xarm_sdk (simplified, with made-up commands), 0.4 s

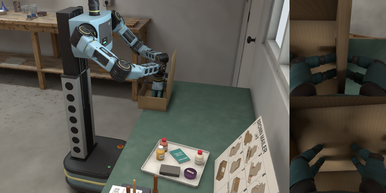R 449 -20 777, 0 0 -100, 1 100 0, 65, tips 18 -42 131, 19 39 131, -19 43 131, -19 -42 130. L 428 133 781, -6 5 -100, -3 100 5, 4, tips 19 13 106, 19 -8 102, -19 -8 101, -19 12 105. Base. Camera 767 -1583 1619, -22 86 -46, 97 25 1
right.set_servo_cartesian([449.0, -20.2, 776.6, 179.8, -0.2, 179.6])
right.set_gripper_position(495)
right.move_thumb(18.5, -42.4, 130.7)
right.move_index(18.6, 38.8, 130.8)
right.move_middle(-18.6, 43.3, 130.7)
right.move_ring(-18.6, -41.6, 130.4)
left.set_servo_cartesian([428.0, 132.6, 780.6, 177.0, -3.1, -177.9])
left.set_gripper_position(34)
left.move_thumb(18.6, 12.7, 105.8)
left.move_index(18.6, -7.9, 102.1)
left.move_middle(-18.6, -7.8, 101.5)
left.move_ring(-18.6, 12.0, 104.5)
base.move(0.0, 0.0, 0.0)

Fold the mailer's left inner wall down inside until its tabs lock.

right.set_servo_cartesian([448.4, -21.5, 769.2, 180.0, -0.1, 179.7])
right.set_gripper_position(547)
right.move_thumb(18.5, -43.5, 131.0)
right.move_index(18.6, 44.4, 131.5)
right.move_middle(-18.6, 43.0, 130.9)
right.move_ring(-18.6, -43.9, 130.7)
left.set_servo_cartesian([428.0, 130.6, 783.0, 176.9, -3.1, -178.2])
left.set_gripper_position(0)
left.move_thumb(18.6, 1.7, 96.8)
left.move_index(18.6, 2.2, 98.1)
left.move_middle(-18.6, 2.2, 98.5)
left.move_ring(-18.6, -5.0, 92.5)
base.move(0.0, -0.1, 0.0)
